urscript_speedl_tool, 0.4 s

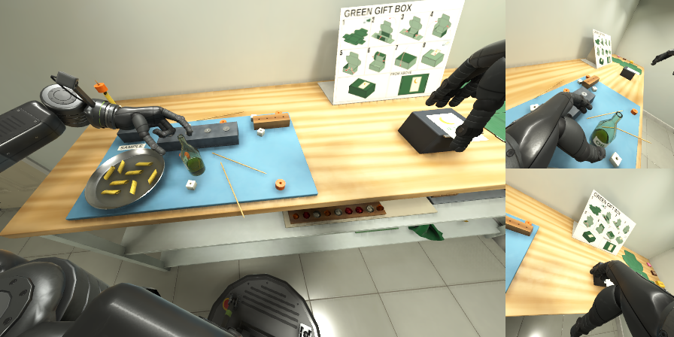R 303 181 229, 0 100 0, 34 0 94, 96, tips 15 -12 123, 21 106 124, 4 106 125, -13 107 122, -28 104 102. L -221 290 331, 67 58 -46, -56 -1 -83, 75, tips 15 -2 124, 24 -91 126, 6 -92 125, -10 -40 66, -21 -39 60. Base. Head 20 43. Camera 395, -4 79 62, 100 6 0

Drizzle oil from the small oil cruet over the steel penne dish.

speedl(in_tool([0.000, 0.000, 0.000, 0.00, 0.00, 0.00]), a=5) # right
rq_move(0) # right
set_thumb([0.000, 0.000, 0.000]) # right
set_index([0.000, 0.000, 0.000]) # right
set_middle([0.000, 0.000, 0.000]) # right
set_ring([0.000, 0.000, 0.000]) # right
set_little([0.000, 0.000, 0.000]) # right
speedl(in_tool([-0.017, 0.005, 0.006, 0.00, 0.12, 0.04]), a=5) # left
rq_move(57) # left
set_thumb([0.000, 0.000, 0.000]) # left
set_index([0.000, 0.000, 0.000]) # left
set_middle([0.000, 0.000, 0.000]) # left
set_ring([0.000, 0.000, 0.000]) # left
set_little([0.000, 0.000, 0.000]) # left
set_base([0.000, 0.000, 0.000])
set_head([0.00, 0.00])
